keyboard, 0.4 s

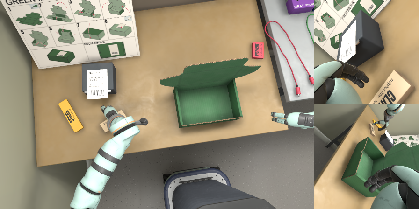R 419 815 112, 9 98 19, -98 5 20, 63, tips 13 1 104, 17 77 105, 3 77 105. L -170 937 130, -14 98 -17, 58 -5 -81, 64, tips 12 -1 104, 18 -77 105, 3 -77 105. Base. Camera 1810, 0 98 20, 100 0 0

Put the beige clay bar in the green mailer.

L> a1 f38 w1 x8 thumb 0 -3 0 index 0 3 0 middle 0 3 0
